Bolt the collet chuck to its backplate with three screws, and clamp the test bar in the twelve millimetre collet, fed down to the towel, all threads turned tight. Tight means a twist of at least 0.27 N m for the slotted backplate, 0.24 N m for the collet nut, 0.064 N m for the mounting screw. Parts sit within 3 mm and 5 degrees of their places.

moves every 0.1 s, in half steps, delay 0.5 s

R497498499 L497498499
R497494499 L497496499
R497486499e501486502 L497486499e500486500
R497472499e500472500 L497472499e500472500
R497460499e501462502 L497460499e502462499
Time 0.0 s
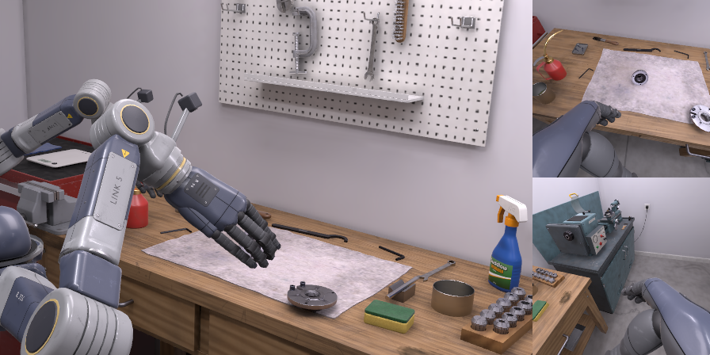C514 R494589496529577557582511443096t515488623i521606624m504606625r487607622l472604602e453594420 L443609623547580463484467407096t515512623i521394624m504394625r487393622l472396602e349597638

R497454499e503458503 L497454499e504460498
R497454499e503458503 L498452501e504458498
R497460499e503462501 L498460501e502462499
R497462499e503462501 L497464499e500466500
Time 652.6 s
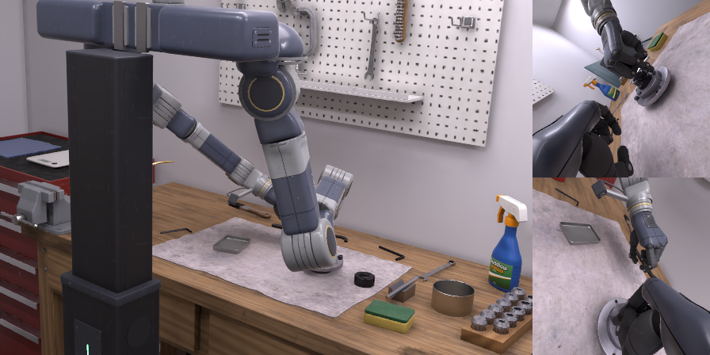C514 R535655658500600501494499600000t521544580i518546624m506543574r490540566l478539560e520617558 L531657699551586499433541562008t517469606i518436607m507456574r490460566l479461559e434576696

R495518498496606502500i498510502e382452593
R495518498496610502500e407442607
R497516499498614501500i498510503e441438615
R500512500500608500500i498511503e472440613
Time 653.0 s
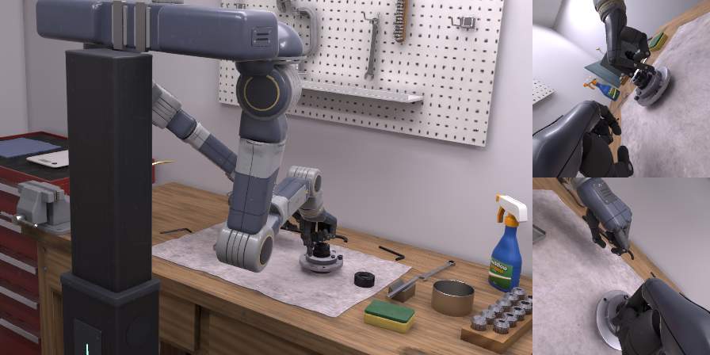C514 R535655659500600501551499586000t521544580i518546624m506543574r490540566l478539560e493618564 L531657699551586499433541562008t517469606i518436607m507456574r490460566l479461559e434576696

R500498500500568500500
R500488496498516501500
R503490492498456501500
R502496488500408500500i500499500e516550407
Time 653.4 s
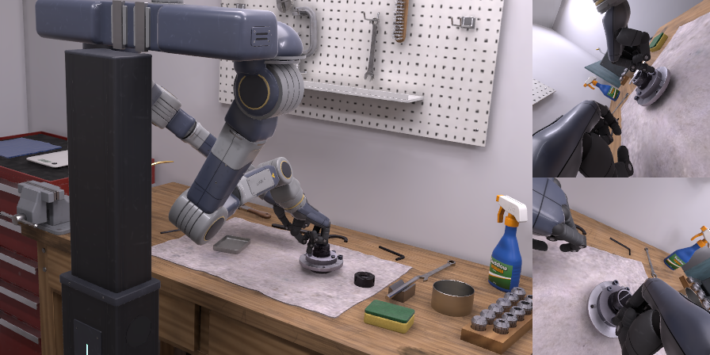C514 R534655659499600501597501525000t521544580i517547624m506543574r490540566l478539560e469609583 L531657699552586499433541562008t517469606i518436607m507456574r490460566l479461559e434576696

R502496488502390499500e542562390
R503496492502390499500i501493498e572558400
R506498498500394500500i501494498
R506498500501398502500e621544427
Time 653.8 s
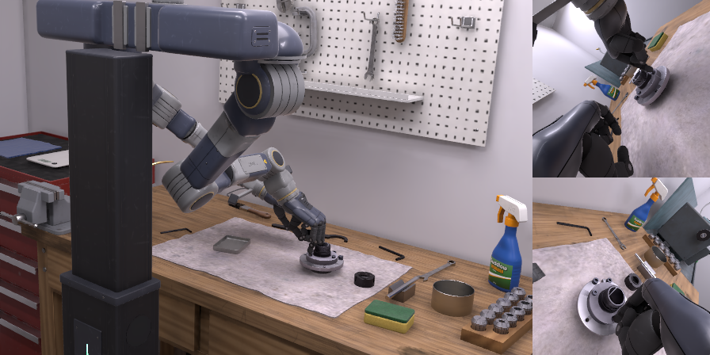C514 R534654659499600500597501476000t521544580i516554626m506543574r490540566l478539560e465600598 L531657700551586499433541562008t517469606i518436607m507456574r490460566l479461559e434576696

R506498500501414502500
R503500497501434502500i500498500e622516450
R500502494501448502500e626504455
R499502492501452502500i500499500
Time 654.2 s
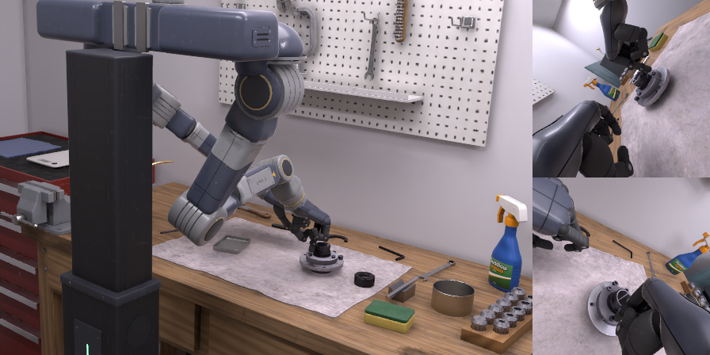C514 R534654658500600500587501550000t521544580i516552626m506543574r490540566l478539560e473612576 L531657699551586499433541562008t517469606i518436607m507456574r490460566l479461559e433575697

R497498499501448502500i500501500
R502504495499432503500
R505504496499412503500
R506502498498400501500
